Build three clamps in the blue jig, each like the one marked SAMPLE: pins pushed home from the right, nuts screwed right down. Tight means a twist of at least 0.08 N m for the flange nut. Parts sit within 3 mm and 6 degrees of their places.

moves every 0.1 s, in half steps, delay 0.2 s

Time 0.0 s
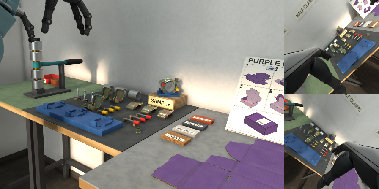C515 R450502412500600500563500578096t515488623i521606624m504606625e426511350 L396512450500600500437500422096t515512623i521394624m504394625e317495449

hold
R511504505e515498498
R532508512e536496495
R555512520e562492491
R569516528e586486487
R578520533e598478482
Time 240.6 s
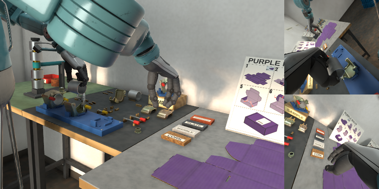C515 R517548410500600500591500542017t515531624i521563626m504563625e486498326 L444555466508599512417500555012t518472606i517434608m506457575e362489512

L500500500
hold
Lt500500501
hold
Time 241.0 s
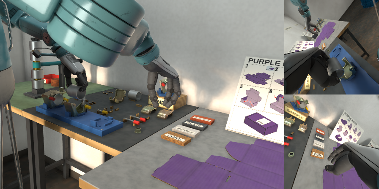C515 R517548410500600500591500542017t515531624i521563626m504563625e486498326 L444558465508599512417500555012t517473606i517433607m506457575e362490512

hold
hold
hold
L501522502497502497500
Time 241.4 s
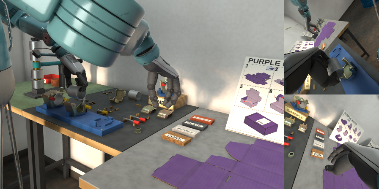C515 R517548410500600500591500542017t515531624i521563626m504563625e486498326 L444558465508599512417500555013t517473607i517433607m506457575e362490512

L501542504495504495500
L499550502i500501500
L499546498t500500499
L499538496
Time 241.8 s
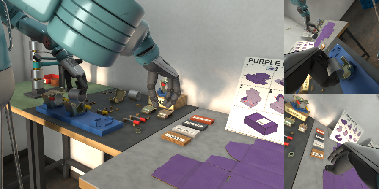C515 R517548410500600500591500542017t515531624i521563626m504563625e486498326 L444561466509599511417502556013t517473607i517433607m506457575e362492511

L499526498i499500500
L499512498i499500501
hold
hold
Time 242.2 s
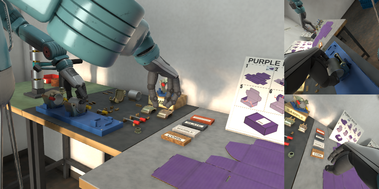C515 R517548410500600500591500542017t515531624i521563626m504563625e486498326 L444571465511599510418503557012t517473606i517434607m506457575e362496509

Li500500499
Li500500499
Lt499506501i499495499
Lt498511502i499489500
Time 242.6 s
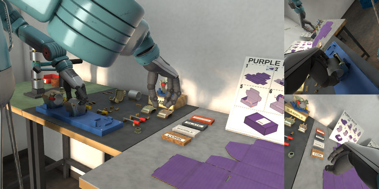C515 R517548410500600500591500542017t515531624i521563626m504563625e486498326 L443571465511599510418503557013t517473606i517433608m506457575e362496509

Lt497515506i498485507
Lt498513510i499488510
hold
Li500496505
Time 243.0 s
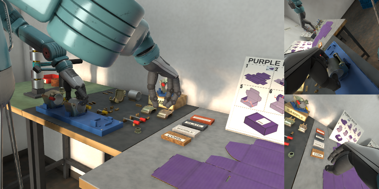C515 R517548410500600500591500542017t515531624i521563626m504563625e486498326 L443571465511599510418503557027t515483609i516424609m506457575e362496509

hold
Lt500501501
L500488500t501501501
L500464500
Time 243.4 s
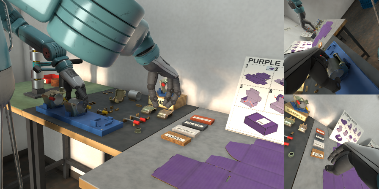C515 R517548410500600500591500542017t515531624i521563626m504563625e486498326 L443571465511599510418503557040t514491617i515415619m506457575e362496509

L500446500
L500438500
L499440502
L500446500
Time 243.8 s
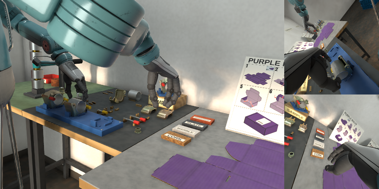C515 R517548410500600500591500542017t515531624i521563626m504563625e486498326 L443563465511599510418503557041t515492618i515415619m506457575e362493510

L500462500
L500482500
hold
hold
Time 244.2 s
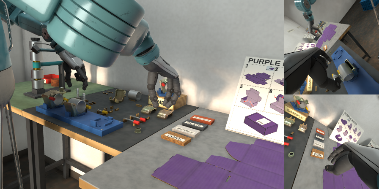C515 R517548410500600500591500542017t515531624i521563626m504563625e486498326 L443553465511599510418503557041t515492618i515415619m506457575e361487512

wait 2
B503502495
B509506481
B518511464
L503502503 B524515452
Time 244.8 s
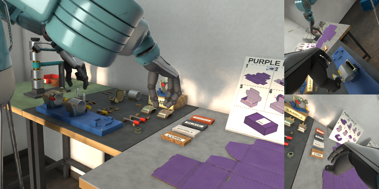C515 R517548409500600500591500541017t515531624i521563626m504563625e486498326 L444553465511599510418503557041t515492618i515415619m506457575e362487513

B524515451
B519512461
B510507479
hold
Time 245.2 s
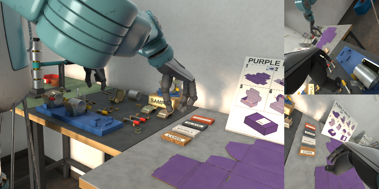C515 R527549400500600500596500527017t515531624i521563626m504563625e484498322 L463553466512599508427503569041t515492618i515415619m506457575e385487524

hold
hold
hold
hold
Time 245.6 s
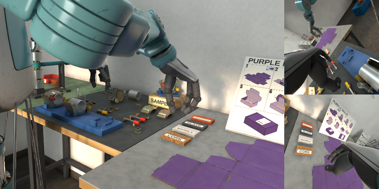C515 R527548399500600500597500525017t515531624i521563626m504563625e483498321 L465553466512599508429503570041t515492618i515415619m506457575e392487527

hold
hold
Lt500501501i500498501m500500501
Lt501505503i502493504m499499513
Lt502512506i505486506m498487534
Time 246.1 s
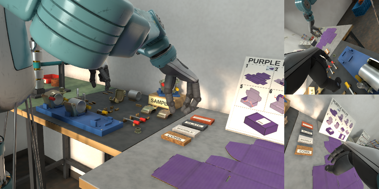C515 R527548399500600500597500525017t515531624i521563626m504563625e483498321 L465553466512599508429503570041t515492618i515415619m506457575e391487527

Lt498515505i507485505m499456547
Lt499515502i506488501m501446536
Lt501508500m502452517
Lt501504499i502498499m502473502
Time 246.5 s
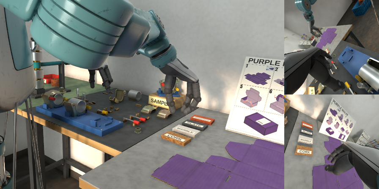C515 R528548399500600500597500525017t515531624i521563626m504563625e483498321 L465553466512599508429503570075t515506624i521398625m504433618e391487527

hold
Lm500495499
hold
hold
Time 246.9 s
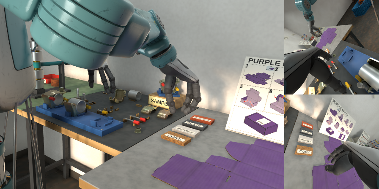C515 R528548399500600500597500525017t515531624i521563626m504563625e483498321 L465553466512599508429503570096t516512623i523398625m507395625e391487527

L523508514499498502500t499491501i500502500m500505500
L550516530497496503500t499485501i500507500m500511500
L574524542497494505500t499485501i500508499m500512500
L586528551496492507500t500487500m500512500
L593530555496490507500t500494500i501507499m500512500
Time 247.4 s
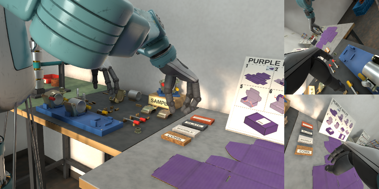C515 R527548399500600500597500525017t515531624i521563626m504563625e483498321 L470555469511599507428503569088t515504624i523402627m506399625e394488526

L595530556497490505500t500494500i501504500m500506500
L593532555497492505500i500506500m500505500
L593532557498492508500i500505500m500504500
L593530557498490508500i500501500m500501500
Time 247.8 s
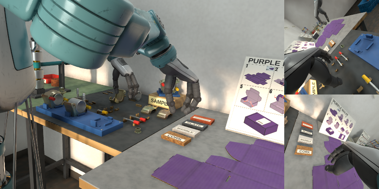C515 R528548399500600500597500525017t515531624i521563626m504563625e483498321 L489561480505600505423501564065t515492624i524411625m506413625e406493522

L587528554498490506500t500494500i500502500m500503500
L570524543499492504500t500499500m500501500
L548518529499496502500t500496500i500504500m500503500
L525508517t500502500i500501500m501500500
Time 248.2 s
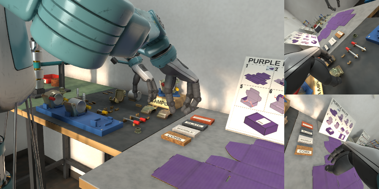C515 R528548399500600500597500525017t515531624i521563626m504563625e483498321 L508567491499600502420498560059t515489624i524415625m506416625e423497513

Lt500502500m500499500
Lm500499500
L498502501500498500500
hold
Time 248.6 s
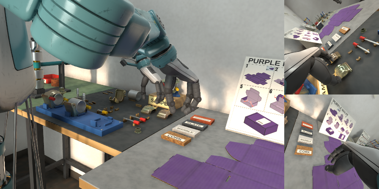C515 R528548399500600500597500525017t515531624i521563626m504563625e483498321 L514570495498600501419498558056t515488624i524417625m507417625e430498508

hold
L500518500
L498534499
L498538499
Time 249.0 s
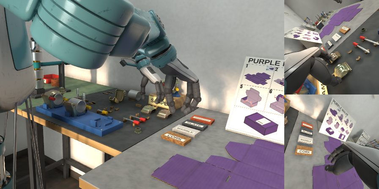C515 R528548399500600500597500525017t515531624i521563626m504563625e483498321 L514570495498600501418498558057t515489624i524417625m506417625e429499508

L498530501
L498518499
L500506500
hold
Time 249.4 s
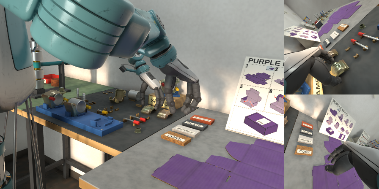C515 R528548399500600500597500525017t515531624i521563626m504563625e483498321 L514576495498600501418498558057t515489624i524417625m506417625e431501504

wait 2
Lt500497500i500503500m500503500
Lt500495500i500505500m500505500
Li500505500m500505500
Lt500496500i500505500m500505500
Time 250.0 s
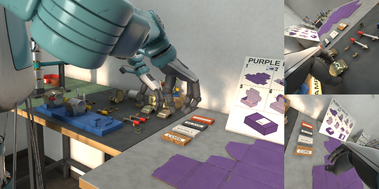C515 R528548399500600500597500525017t515531624i521563626m504563625e483498321 L514577495498600501418498558057t515489624i524417625m506417625e431502504

Lt500496500i500505500m500505500
Lt500496500i500505500m500505500
Lt500496500i500505500m500505500
Lt500499500i500501500m500501500
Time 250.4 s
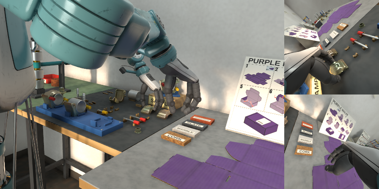C515 R528548399500600500597500525017t515531624i521563626m504563625e483498321 L514577495498600501418498558045t515484624i524423625m506423625e431502504

Lt501493499i500502499m500502499
Lt501487498i499505499m500505498
L500498500t501484497i499507499m500507498
L500478500
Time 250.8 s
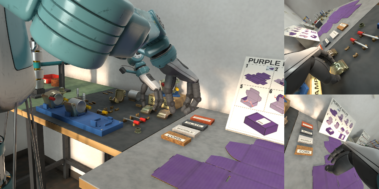C515 R528548399500600500597500525017t515531624i521563626m504563625e483498321 L514577495498600501418498558042t515482624i524426625m506425625e431502504

L497454495t501484497i499509499m500508498
L485438480e472470544
L469434459e462466552
L458436446m499508498
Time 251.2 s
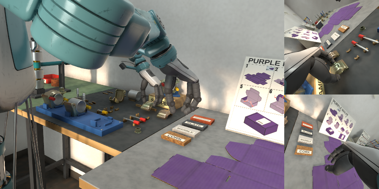C515 R528548399500600500597500525017t515531624i521563626m504563625e483498321 L513571494498600501418498558040t515481624i524426625m507426625e429500507

L454440439
L453442434499500502500
L455442435
L456446439
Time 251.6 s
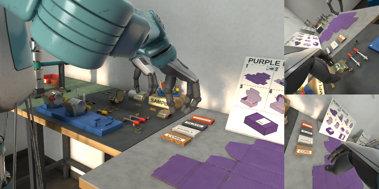C515 R528548399500600500597500525017t515531624i521563626m504563625e483498321 L504558483499600502418498557040t515481624i524426626m506426625e421494516

L461450444
L468460457
L477472469
L490486483
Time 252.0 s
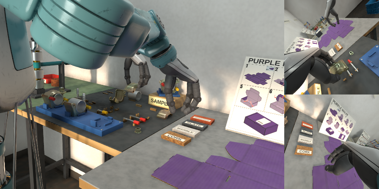C515 R528548399500600500597500525017t515531624i521563626m504563625e483498321 L496547471498600502418497557040t515481624i524426626m506426625e416490520

L497494495
hold
hold
hold
B498500504
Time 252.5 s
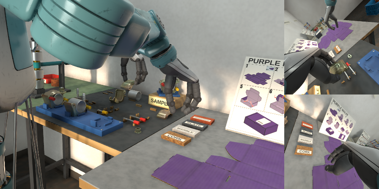C515 R528548399500600500597500525017t515531624i521563626m504563625e483498321 L493544468498600502418497557040t515481624i524426626m506426625e416489521

B494502517
B488505533
B482507548
B478508558
B476508564
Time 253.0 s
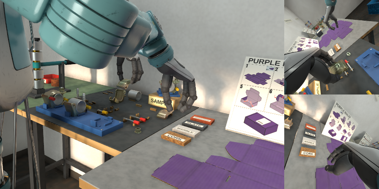C515 R525549406500600501595500530017t515531624i521563626m504563625e484498326 L487545473497600502415497553040t515481624i524426626m506426625e406489522

B476508563
L501500498 B478507557
B482506547
B488504533
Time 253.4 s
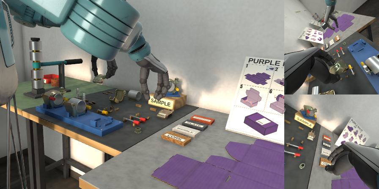C515 R511548428500600500589500546017t515531624i521563626m504563625e484498345 L463545488498600501408497538040t515481624i524426626m506426625e371489522

Lt500484497 B495502516
hold
hold
hold
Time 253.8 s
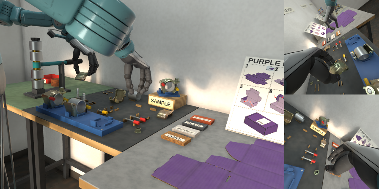C515 R498548443500600500582500557017t515531624i521563626m504563625e483498355 L443545496498600501404498526040t515481624i524426626m506426625e351489519

hold
hold
hold
L501504471501508502500
